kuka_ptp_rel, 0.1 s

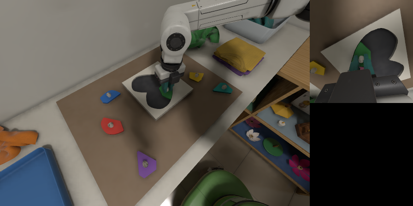R joints 69 94 -104 117 -92 76 63, 691 -80 45, 0 0 -100, 26 96 0, 16. Torso joints 312. Base. Head -40 60. Camera 493 152 436, 38 -32 -87, -64 -77 0

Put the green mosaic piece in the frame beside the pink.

PTP_REL {A1 -0.04, A2 0.05, A3 -0.02, A4 0.14, A5 -0.23, A6 -0.06, A7 0.23}
GRIP(32.4)
